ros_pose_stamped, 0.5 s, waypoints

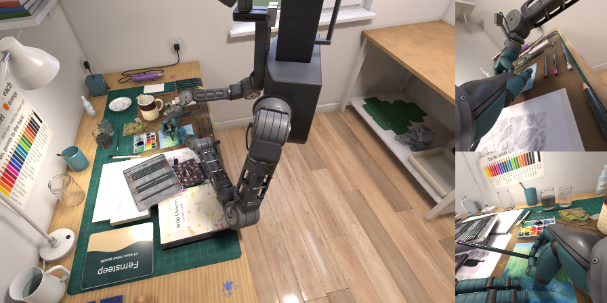R 557 -32 765, -25 67 -70, 94 34 -1, 0, tips 16 36 106, 20 52 108, 6 45 63, -10 43 56. L 424 -3 727, 18 -17 -97, -71 66 -25, 21, tips 55 -104 75, 24 -133 108, 5 -146 110, -15 -135 107. Base. Camera 23 804 1678, 18 -64 -75, -98 -22 -5
right_pose: {position: {x: 0.5570, y: -0.0317, z: 0.7645}, orientation: {x: -0.534, y: -0.752, z: -0.217, w: 0.320}}
right_gripper: {position: 0.0000}
right_thumb: {thumb_x: 0.0159, thumb_y: 0.0364, thumb_z: 0.1063}
right_index: {index_x: 0.0195, index_y: 0.0518, index_z: 0.1076}
right_middle: {middle_x: 0.0064, middle_y: 0.0453, middle_z: 0.0628}
right_ring: {ring_x: -0.0102, ring_y: 0.0434, ring_z: 0.0559}
left_pose: {position: {x: 0.4236, y: -0.0026, z: 0.7267}, orientation: {x: -0.395, y: 0.910, z: -0.118, w: 0.050}}
left_gripper: {position: 0.0207}
left_thumb: {thumb_x: 0.0550, thumb_y: -0.1038, thumb_z: 0.0751}
left_index: {index_x: 0.0242, index_y: -0.1331, index_z: 0.1081}
left_middle: {middle_x: 0.0045, middle_y: -0.1459, middle_z: 0.1095}
left_ring: {ring_x: -0.0155, ring_y: -0.1348, ring_z: 0.1075}
base: {forward: 0.0000, left: 0.0000, turn_left: 0.000}

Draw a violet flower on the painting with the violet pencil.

right_pose: {position: {x: 0.5554, y: -0.0306, z: 0.7592}, orientation: {x: -0.534, y: -0.752, z: -0.217, w: 0.320}}
right_thumb: {thumb_x: 0.0198, thumb_y: 0.0543, thumb_z: 0.0953}
right_index: {index_x: 0.0225, index_y: 0.0358, index_z: 0.0957}
right_middle: {middle_x: 0.0064, middle_y: 0.0454, middle_z: 0.0628}
right_ring: {ring_x: -0.0102, ring_y: 0.0435, ring_z: 0.0559}
left_pose: {position: {x: 0.4196, y: -0.0002, z: 0.7154}, orientation: {x: -0.397, y: 0.912, z: -0.093, w: 0.039}}
left_gripper: {position: 0.0060}
left_thumb: {thumb_x: 0.0550, thumb_y: -0.1039, thumb_z: 0.0751}
left_index: {index_x: 0.0243, index_y: -0.1243, index_z: 0.1150}
left_middle: {middle_x: 0.0044, middle_y: -0.1442, middle_z: 0.1110}
left_ring: {ring_x: -0.0154, ring_y: -0.1316, ring_z: 0.1101}
